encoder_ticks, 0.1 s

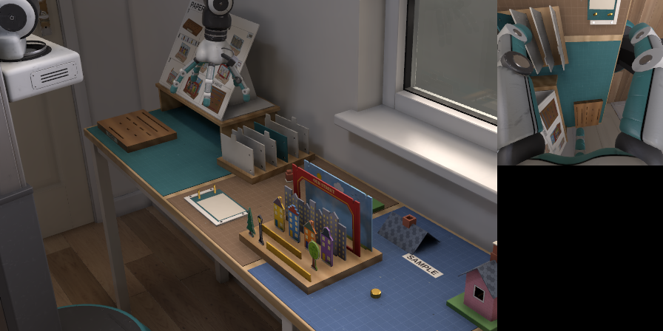R joints 28 34 108 0 46 -145, 476 -224 239, -13 7 -99, -44 89 12, 158, tips 0 -103 138, 99 -32 138, 61 84 138, -61 84 138, -99 -32 138. Torso joints 847. Base. Camera -622 -1700 929, 57 69 -45, 75 -65 -5
2372,2431,3282,2049,2573,397,158,0,-103,138,99,-32,138,61,84,138,-61,84,138,-99,-32,138,847,0,0,2048

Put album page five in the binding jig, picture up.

2384,2539,3185,1998,2599,266,158,0,-94,144,91,-30,144,56,78,143,-56,78,143,-91,-30,144,847,0,0,2048
